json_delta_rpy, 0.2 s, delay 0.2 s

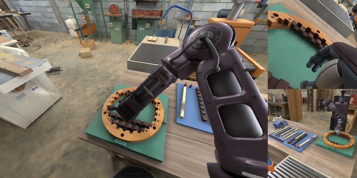R 410 13 94, 5 8 -100, 94 -35 2, 26, tips 13 21 104, 20 59 105, 5 59 105, -8 34 55, -18 33 50. Base. Camera 132 1 536, 71 1 -70, 2 -100 0

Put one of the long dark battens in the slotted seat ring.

{"arm": {"position": {"x": 28.1, "y": -37.2, "z": 0.6}, "rotation": {"roll": -0.2, "pitch": 0.2, "yaw": -5.5}}}
